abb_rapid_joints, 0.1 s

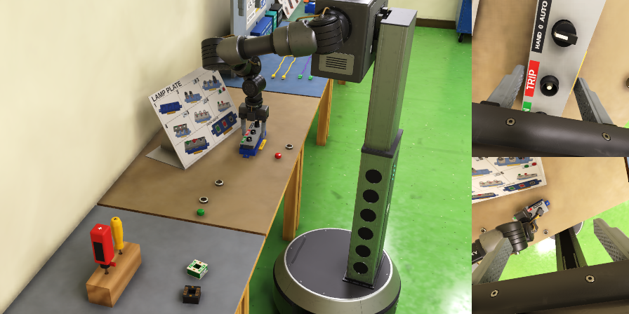R joints 150 1 -132 106 -35 48 -155, 452 -51 502, 0 0 -100, -14 -99 0, 110. L joints 76 9 -121 106 -61 -22 102, 373 93 48, 0 0 -100, -99 -12 0, 68. Torso joints 886. Base. Camera -379 1968 1166, 35 -78 -52, -92 -40 0
T_ROB_R: MoveAbsJ [149.6,0.6,-131.7,105.7,-34.6,47.7,-154.9], vmax, fine, tool0;
T_ROB_R: g_MoveTo 110.0;
T_ROB_L: MoveAbsJ [75.9,8.8,-121.0,105.8,-61.4,-22.1,102.3], vmax, fine, tool0;
T_ROB_L: g_MoveTo 67.7;
Set_torso [885.9];
Set_base [0.0,0.0,0.0];

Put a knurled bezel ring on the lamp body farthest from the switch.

T_ROB_R: MoveAbsJ [149.6,0.7,-131.7,105.8,-34.6,47.7,-154.9], vmax, fine, tool0;
T_ROB_L: MoveAbsJ [77.6,9.3,-120.1,108.4,-62.9,-21.4,104.3], vmax, fine, tool0;
T_ROB_L: g_MoveTo 72.7;
Set_base [0.2,0.0,0.0];
